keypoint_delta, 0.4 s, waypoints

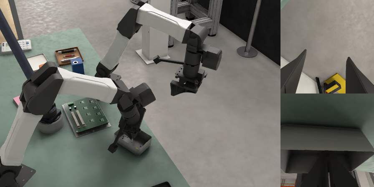R -29 899 851, 16 91 39, -94 2 35, 8. L 141 805 1027, -4 100 4, 46 -2 89, 75. Camera 916, 0 63 78, 100 0 0

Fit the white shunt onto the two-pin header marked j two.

R501494500492501502503501498 L496500496494498484511500525
